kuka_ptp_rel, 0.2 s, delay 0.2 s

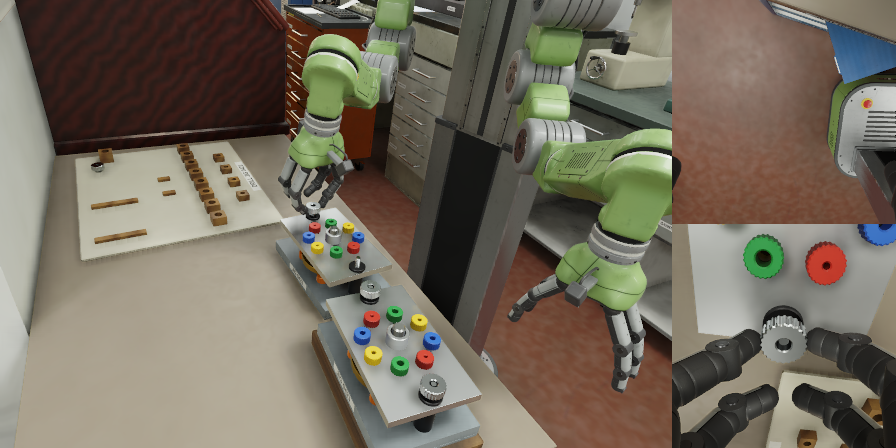R joints -33 -5 72 45 95 165 135, 457 1 100, -1 -19 -98, 100 -4 0, 24, tips 18 -20 147, 18 20 147, -18 12 144, -18 -12 144. L joints 44 -21 72 64 116 153 162, 358 468 72, 0 0 -100, 0 -100 0, 126, tips 18 74 147, 18 -74 147, -18 -74 147, -18 74 147. Torso joints 760. Base. Camera 914 590 520, -57 -63 -53, -77 64 7

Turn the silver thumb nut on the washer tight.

R: PTP_REL {A1 -0.38, A2 -2.93, A3 -0.14, A4 4.51, A5 7.14, A6 -9.25, A7 -16.99}
R: GRIP(32.0)
R: SET_thumb({thumb_x 0.0, thumb_y -1.1, thumb_z 0.0})
R: SET_index({index_x 0.0, index_y 2.5, index_z 0.1})
R: SET_middle({middle_x 0.0, middle_y 1.9, middle_z 0.0})
R: SET_ring({ring_x 0.0, ring_y -1.9, ring_z 0.0})
L: PTP_REL {A1 0.02, A2 0.10, A3 -0.08, A4 -0.05, A5 0.04, A6 -0.04, A7 0.02}
